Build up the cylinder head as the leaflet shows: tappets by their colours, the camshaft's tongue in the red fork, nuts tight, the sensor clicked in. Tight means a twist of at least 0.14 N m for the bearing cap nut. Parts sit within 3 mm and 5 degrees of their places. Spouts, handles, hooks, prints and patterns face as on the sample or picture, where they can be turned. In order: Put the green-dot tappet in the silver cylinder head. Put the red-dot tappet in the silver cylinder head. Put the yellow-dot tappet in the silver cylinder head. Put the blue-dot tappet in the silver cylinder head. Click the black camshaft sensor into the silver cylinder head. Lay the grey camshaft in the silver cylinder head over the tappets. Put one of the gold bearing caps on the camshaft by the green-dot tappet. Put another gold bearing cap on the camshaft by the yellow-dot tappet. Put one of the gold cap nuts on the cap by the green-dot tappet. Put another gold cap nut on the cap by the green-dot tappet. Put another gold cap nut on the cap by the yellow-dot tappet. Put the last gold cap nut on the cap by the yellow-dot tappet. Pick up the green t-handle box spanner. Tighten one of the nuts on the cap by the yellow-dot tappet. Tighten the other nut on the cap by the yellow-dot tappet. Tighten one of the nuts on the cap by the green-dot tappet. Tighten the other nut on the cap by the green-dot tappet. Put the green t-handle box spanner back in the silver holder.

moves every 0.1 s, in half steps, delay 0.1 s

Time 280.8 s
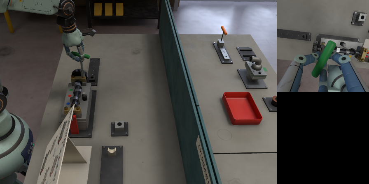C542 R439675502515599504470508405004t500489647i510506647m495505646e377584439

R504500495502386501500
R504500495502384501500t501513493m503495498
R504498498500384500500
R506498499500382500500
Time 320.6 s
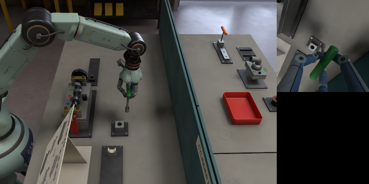C542 R495697465489599493598512515005t500489647i509505647m492505646e423607449

R476520445492472517500
R483526465494482511500
R493526482498492506500
R496516495498496503500
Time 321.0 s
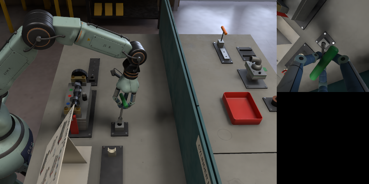C542 R490702454481597486592523531005t500489647i509505647m492505646e424608446

hold
hold
hold
R500500500
R500504500503502500500i486489491m512493493
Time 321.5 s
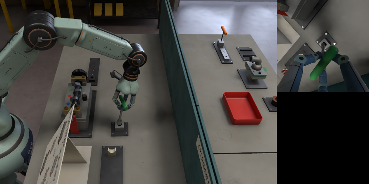C542 R490703454480597485592524532005t500489647i509505647m492505646e425608446

R500508500
R502508501
hold
R502502504
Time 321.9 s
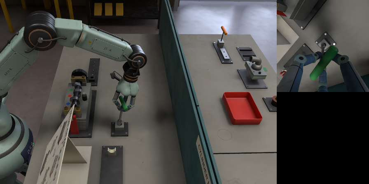C542 R490704454480597486592524531005t500489647i509505647m492505646e426609446

R504502505
R502500501504500498500
R495500494508500493500
R490500490510500490500
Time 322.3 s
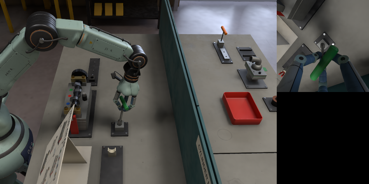C542 R491705455480597487592523531005t500489647i509505647m492505646e426609446

R490500490510500490500
R492502491509500492500
R493502492509500492500
R493502492509500492500
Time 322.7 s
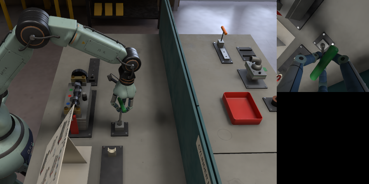C542 R489705453487599494594514533005t500489647i509505647m492505646e421604443

R492502491508500493500
R492504491508500493500
R493504492508500493500
R495506494505500496500
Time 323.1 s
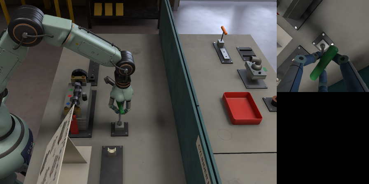C542 R488706451493600500594507533005t500489647i509505647m492505646e417601441

R498508496
R500510500
R500510500
R500510500500506500500
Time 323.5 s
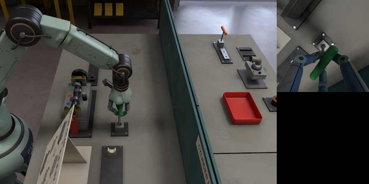C542 R487708451495600502594504533005t500489647i509505647m492505646e417601440

R500510500500512500500
R500510500500516500500
R498510499500518500500
R498508499500514500500
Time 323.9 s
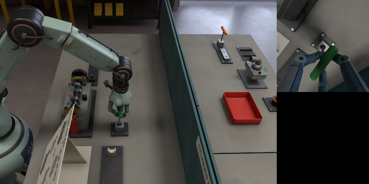C542 R487711451495600503596504526005t500489647i509505647m492505646e418602440

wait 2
Rt501509496i490492494m508495496
Rt500503499i497498499m502499499
Rt500499500i501501500m499501500
Rt500497500i503502500m497502500
Rt500495499i506503499m495503499
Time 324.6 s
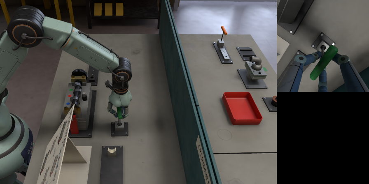C542 R487712450495600503598504520007t500488647i510506648m491505647e418602440

Rt500482499i517509499m484509500
Rt500473499i524514499m476514500
Rt500466500i530517500m469518501
Rt500474500i524514500m474515500
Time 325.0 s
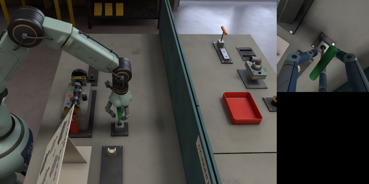C542 R487712450495600503598504520039t500471647i524513647m478513647e418602440

hold
hold
hold
R500500500500502497500
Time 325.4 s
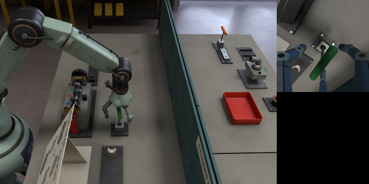C542 R487712450495600503598504520093t500445647i547527647m453527647e418602440

R499496502498504493500i501501500
R498486503494504491500
R499468502495502494500
R500450500
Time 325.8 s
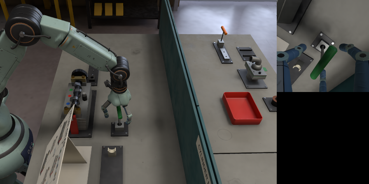C542 R487711451499600501598501518094t500445647i548527647m452528647e416600440

R498434499
R487428498
R466442495
R446458492
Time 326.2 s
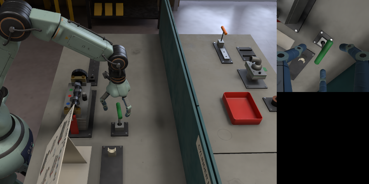C542 R486697450500600500598500518095t500445647i548528647m452528647e409595440

R436474492
R440484493
R456490495
R474494495
